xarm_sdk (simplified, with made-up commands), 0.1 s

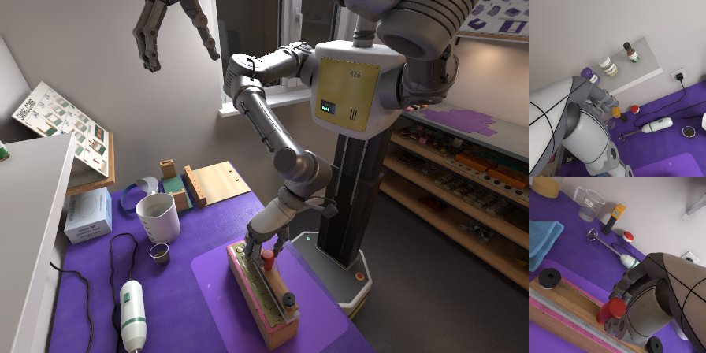R 637 181 181, 2 0 -100, 97 -26 2, 22, tips 15 31 134, 25 71 135, 6 69 135, -11 46 60. L 675 -4 606, 0 0 -100, -100 0 0, 104, tips 9 10 133, 25 -112 135, 6 -113 135, -11 -113 131. Base. Camera 893 461 687, -54 -61 -58, -74 67 -1
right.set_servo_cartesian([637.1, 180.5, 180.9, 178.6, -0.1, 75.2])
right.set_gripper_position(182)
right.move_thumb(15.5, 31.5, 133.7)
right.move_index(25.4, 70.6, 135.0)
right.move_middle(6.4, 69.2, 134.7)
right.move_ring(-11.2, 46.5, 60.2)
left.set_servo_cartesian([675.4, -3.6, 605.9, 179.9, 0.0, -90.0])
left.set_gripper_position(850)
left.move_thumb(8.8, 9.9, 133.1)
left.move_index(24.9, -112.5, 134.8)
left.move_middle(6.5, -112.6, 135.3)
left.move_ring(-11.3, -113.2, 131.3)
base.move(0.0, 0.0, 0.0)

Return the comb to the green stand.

right.set_servo_cartesian([642.8, 168.3, 182.7, 178.8, 0.0, 75.1])
right.set_gripper_position(56)
right.move_thumb(10.5, 62.5, 121.7)
right.move_index(22.6, 50.8, 127.4)
right.move_middle(6.1, 57.8, 130.0)
right.move_ring(-11.1, 45.7, 60.8)
left.set_servo_cartesian([675.1, -3.1, 606.0, 179.9, 0.1, -90.0])
